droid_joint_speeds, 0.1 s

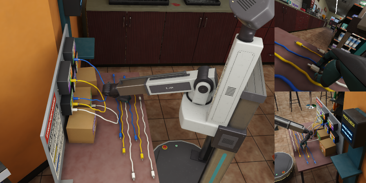R joints -1 67 184 -30 -103 165, 565 -112 772, 1 -31 -95, -91 -40 12, 23, tips 15 28 122, 23 66 123, 6 67 123, -9 32 78, -19 32 70. Torso joints 707. Base. Camera 156 1208 2095, 17 -73 -66, -96 -29 6

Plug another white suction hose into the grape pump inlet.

[-0.01, -0.02, 0.005, 0.01, 0.01, 0.01, 0.75, 0.000, 0.000, 0.000, 0.000, 0.000, 0.000, 0.000, 0.000, 0.000, 0.000, 0.000, 0.000, 0.000, 0.000, 0.000, 0.000, 0.000, 0.000, 0.00]
